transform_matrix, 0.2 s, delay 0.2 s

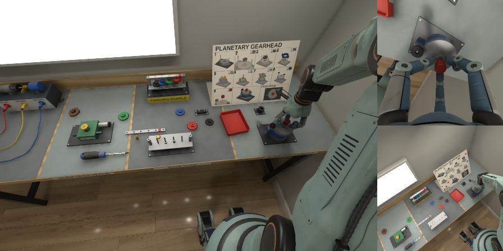R 390 -262 111, 2 -14 -99, -2 -99 14, 30, tips 0 -23 146, 20 11 146, -20 11 147. Base. Head -6 58. Camera 42 203 700, 53 -5 -85, -10 -99 0
matrix: 1.000 -0.023 0.018 0.390 -0.021 -0.990 -0.139 -0.262 0.021 0.139 -0.990 0.111; gripper: 0.030; thumb: 0.000 -0.023 0.146; index: 0.020 0.011 0.146; middle: -0.020 0.011 0.147
base: 0.000 0.000 0.000
head: -0.101 1.007

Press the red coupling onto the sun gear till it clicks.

matrix: 1.000 -0.023 0.019 0.390 -0.021 -0.991 -0.135 -0.262 0.022 0.135 -0.991 0.119; gripper: 0.033; index: 0.021 0.012 0.146; middle: -0.022 0.012 0.147
